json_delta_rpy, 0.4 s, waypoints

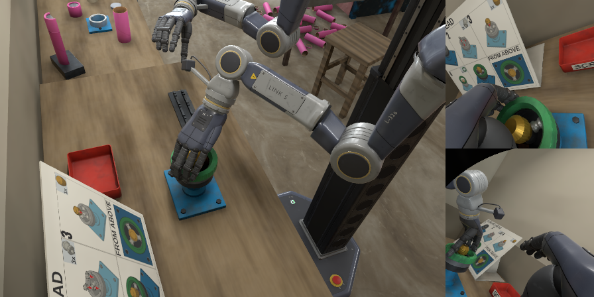R 390 -291 213, 31 69 -65, 43 51 74, 96, tips 15 -12 123, 21 106 124, 4 106 125, -13 107 122, -28 104 102. L 429 -10 125, 0 -1 -100, -83 -56 1, 96, tips 15 12 123, 21 -107 124, 4 -106 125, -13 -102 122, -28 -99 105. Base. Camera 578 496 761, -26 -61 -75, -94 33 6

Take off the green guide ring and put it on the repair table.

{"right": {"position": {"x": 0.1, "y": -0.2, "z": -0.1}, "thumb": {"thumb_x": 0.0, "thumb_y": 0.1, "thumb_z": 0.0}, "index": {"index_x": 0.0, "index_y": -0.1, "index_z": 0.0}, "ring": {"ring_x": 0.0, "ring_y": -0.1, "ring_z": 0.0}}, "left": {"position": {"x": 3.0, "y": 2.3, "z": 0.4}, "rotation": {"roll": 0.4, "pitch": -0.1, "yaw": 42.9}, "grip": 0.92, "thumb": {"thumb_x": 1.2, "thumb_y": -45.6, "thumb_z": 3.2}, "index": {"index_x": -2.4, "index_y": 26.5, "index_z": 5.2}, "middle": {"middle_x": 0.2, "middle_y": 14.4, "middle_z": 0.6}, "ring": {"ring_x": 1.2, "ring_y": 4.1, "ring_z": 0.7}}, "base": {"forward": 0.1, "left": 0.0, "turn_left": 0.0}}
